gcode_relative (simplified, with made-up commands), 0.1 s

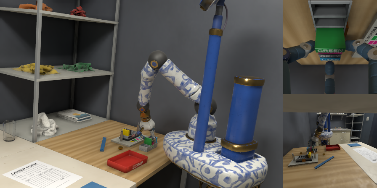R 436 22 75, 18 -47 -87, 96 -10 25, 46, tips 0 -34 146, 30 18 147, -21 12 144. Base. Camera -920 1199 687, 77 -61 -19, -60 -79 10

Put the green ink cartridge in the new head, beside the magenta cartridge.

G91 G1 X0.0 Y-0.1 Z-1.8 A0.0 B0.0 C0.0 S31.0
